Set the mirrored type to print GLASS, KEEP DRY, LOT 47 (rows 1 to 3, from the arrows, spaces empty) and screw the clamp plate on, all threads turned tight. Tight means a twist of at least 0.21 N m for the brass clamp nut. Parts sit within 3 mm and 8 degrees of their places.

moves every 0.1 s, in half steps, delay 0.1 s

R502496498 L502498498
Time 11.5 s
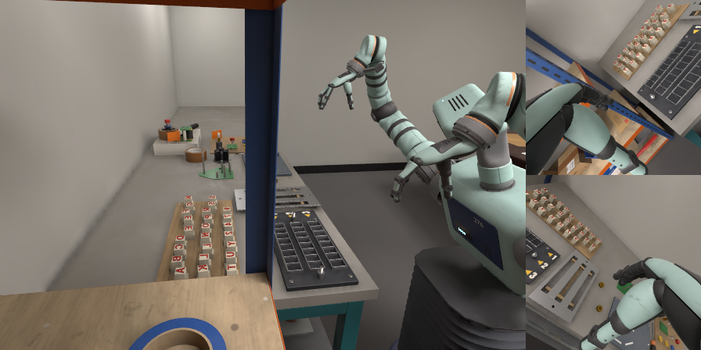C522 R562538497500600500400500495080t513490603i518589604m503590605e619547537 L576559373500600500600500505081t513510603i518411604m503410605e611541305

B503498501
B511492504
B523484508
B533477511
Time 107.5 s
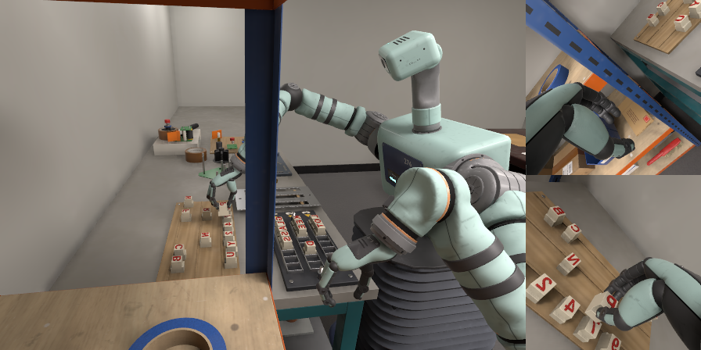C522 R478598434500600500401500485016t513525604i518554605m504555605e525530505 L536589342500600500599500516034t513484604i518437606m504437605e605595316

R618498470t501510497i500493498m500497499
R618498468498498498500t501507498i500495498
R618498468m500497499
R618500468t501509498i499494498
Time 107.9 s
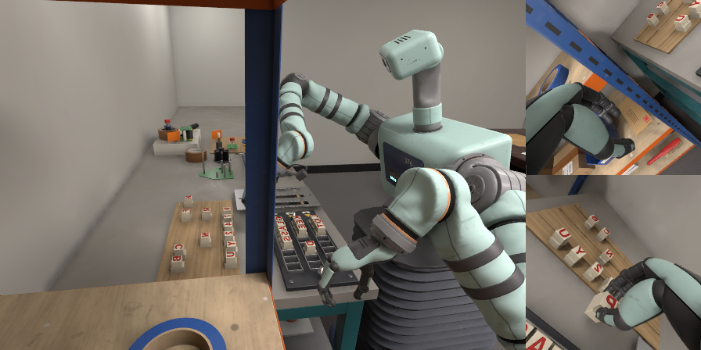C522 R503598427500600500401500485018t513524604i518554605m504555605e528523499 L536589342500600500599500516034t513484604i518437606m504437605e605595316

R614504469t501513496i499491497m500495498
R596510475t502517495i499489497m500494498
R572514482
R539510492t502518494i500488497
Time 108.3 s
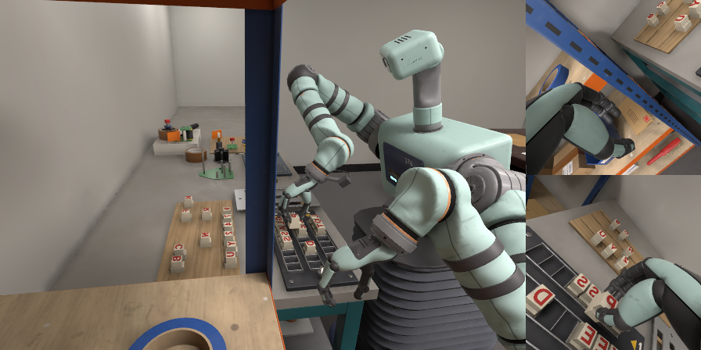C522 R526599420500600500401500484017t513524604i518554605m503555605e532516485 L536589342500600500599500516034t513484604i518437606m504437605e605595316

R514502501t502517495
R503498503t501515495i499490497
Rt501513496i499491497m500495498
Rt501511497i499493498m500496499
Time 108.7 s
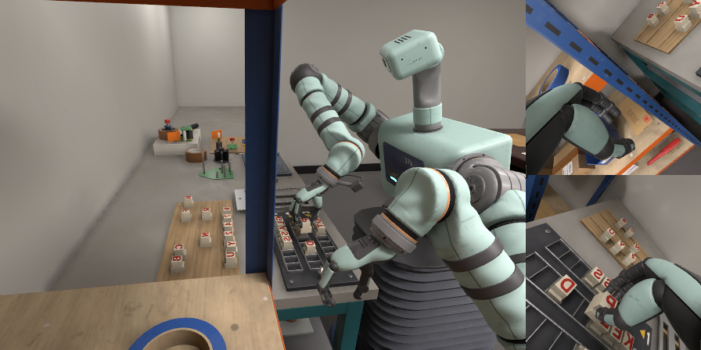C522 R531601419500600500401500484017t513525604i518554605m503555605e533516482 L536589342500600500599500516034t513484604i518437606m504437605e605595316

Rt501509498i500494498m500497499
R502506502500500502500t501508498i500495498
R502524502499498504500t501507498
R502530502499498504500i500496499m500498499
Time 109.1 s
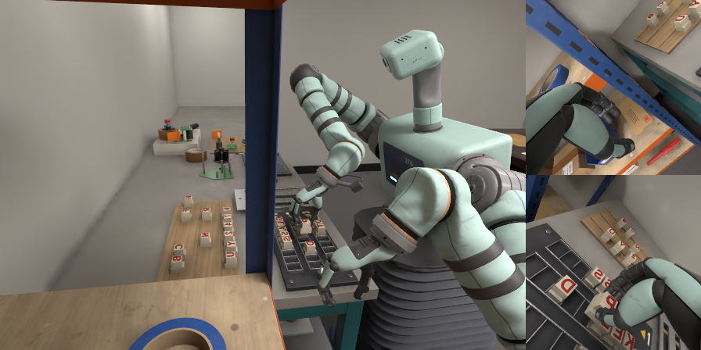C522 R531602419500600500401500484018t513524604i518554605m503555605e533516481 L536589342500600500599500516034t513484604i518437606m504437605e605595316

R502526502500500502500t501509498i500494499m500497499
R502520502t501513497i499492498m500496499
R502516500t501515496i499490497m500495498
R504512501t501513496i499491497
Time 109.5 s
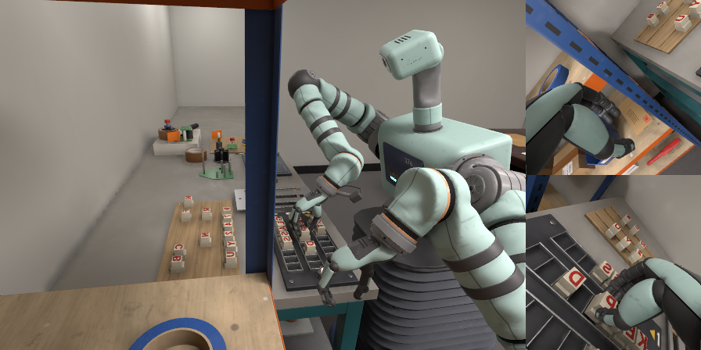C522 R531608419498600500401498484018t513524604i518554605m503555605e532520478 L536589342500600500599500516034t513484604i518437606m504437605e605595316

R502504502t501511497i500492498m501496499
Rt501509497i500494498m501497499
Rt501508498
Rt500507498i500495499m500497499
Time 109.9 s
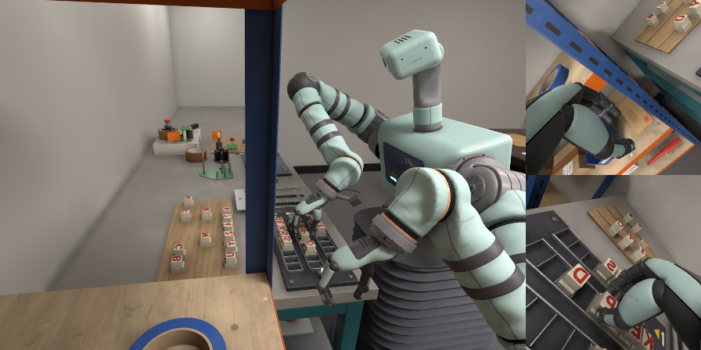C522 R531610419498600500401498484017t513524604i518554605m504555605e531522477 L536589342500600500599500516034t513484604i518437606m504437605e605595316

R502498502t500504499i500498499m500499499
R502500502t500501500i500500501m499500500
Rt500499500i500501500m500501500
R502496502t500499500i500502500m500502500
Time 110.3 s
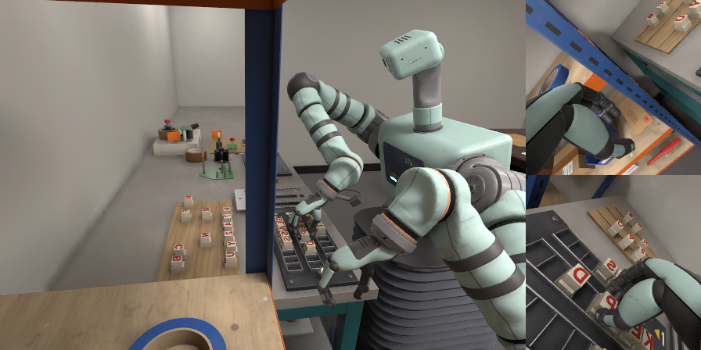C522 R531610419498600500401498484019t513523604i518555606m503555605e531522477 L536589342500600500599500516034t513484604i518437606m504437605e605595316

R502490502t500498500i500502499m500503500
R502482502t500497500i500503500m500503500
R503474503t500494500i500506500m500506500
R504462501
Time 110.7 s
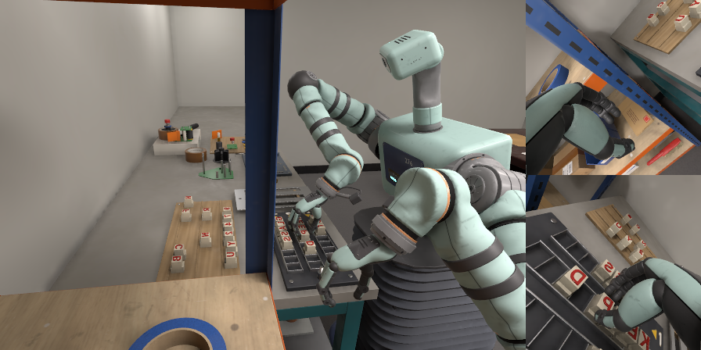C522 R531608419498600500401498484024t513521604i518558605m503558605e532521478 L536589342500600500599500516034t513484604i518437606m504437605e605595316

R476462513
R427474532
R395488548
R386494552
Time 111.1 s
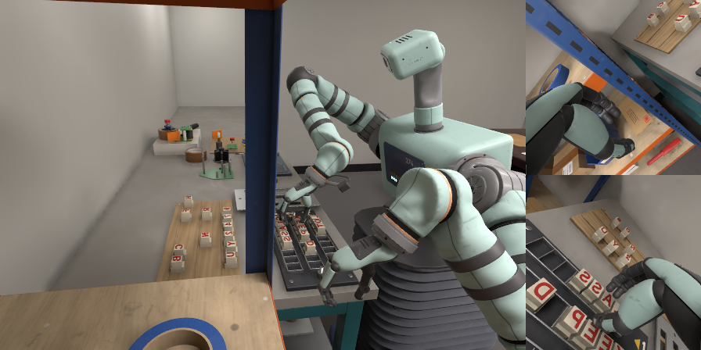C522 R521602423499600500401499484033t512517604i518562605m503563605e531518487 L536589342500600500599500516034t513484604i518437606m504437605e605595316

R386496552500500500500
R388496550
R388496550
R390496551500500500500
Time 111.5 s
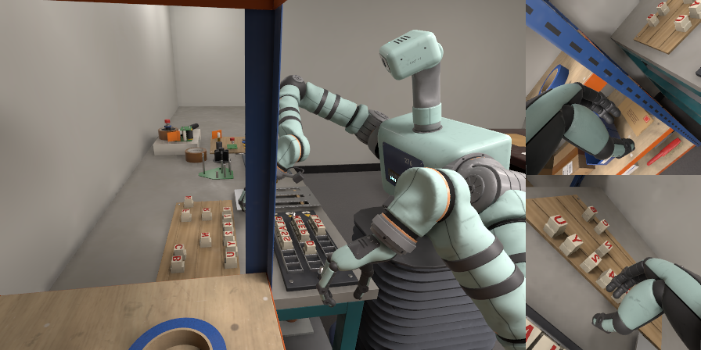C522 R495602434500600500401500484033t512516604i518562605m503563605e527525504 L536589342500600500599500516034t513484604i518437606m504437605e605595316

R388498550
R388500550e492530517
R397508546
R413516540
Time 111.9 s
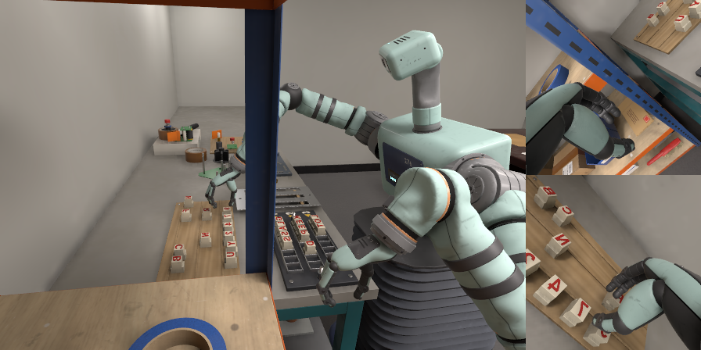C522 R471602445500600500401500484033t512516604i518562605m503563605e525532512 L536589342500600500599500516034t513484604i518437606m504437605e605595316

R441516525
R475508511
R498498502
hold
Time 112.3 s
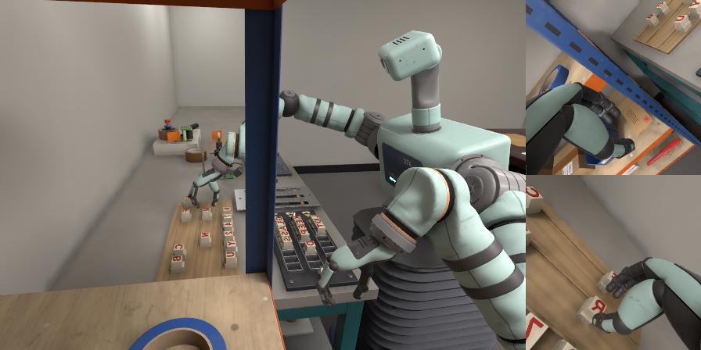C522 R459605449500600500401500484033t512516604i518562605m503563605e523538512 L536589342500600500599500516034t513484604i518437606m504437605e605595316

R504496499500500500500
hold
hold
hold
R503512503t500504500i500497500m500497500
